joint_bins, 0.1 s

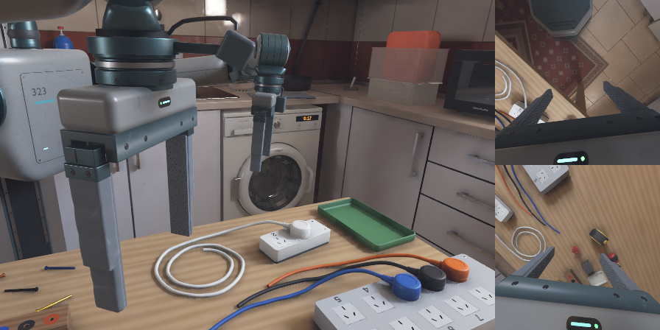R joints 116 53 -104 86 -75 98 -147, 622 -405 177, 0 0 -100, -1 -100 0, 114. L joints 97 30 -84 95 101 -98 71, 599 130 107, -5 -3 -100, -7 100 -3, 128. Torso joints 541. Camera 791 -654 374, -26 91 -34, 96 29 2

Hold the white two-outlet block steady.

126 122 129 128 128 126 135 221 126 124 130 115 134 128 130 251 128
